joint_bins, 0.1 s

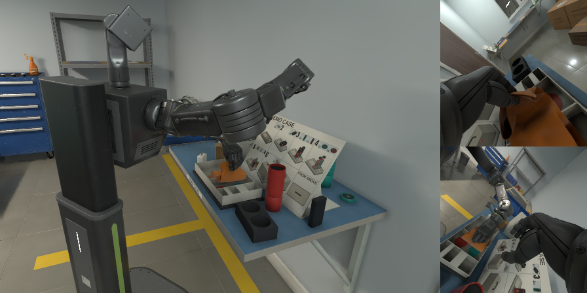R joints 64 121 -49 114 150 -74 -60, 302 -402 1128, 11 16 -98, 53 83 20, 40, tips 12 13 104, 18 66 105, 3 66 106, -10 66 103, -24 68 92. L joints 74 -13 -89 74 -69 52 129, 306 -286 904, -14 -20 -97, 55 80 -24, 0, tips 8 -32 105, 14 -43 106, 3 -45 107, -11 -39 103, -24 -40 92. Torso joints 681. Base. Camera -533 -737 1357, 80 48 -36, 52 -85 3

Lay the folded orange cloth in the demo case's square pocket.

128 128 128 128 128 128 128 128 128 128 128 128 128 128 128 128 128 128 128 128 128 128 128 127 134 130 131 130 130 124 0 128 128 128 128 128 128 128 128 128 128 128 128 128 128 128 128 128 128 128
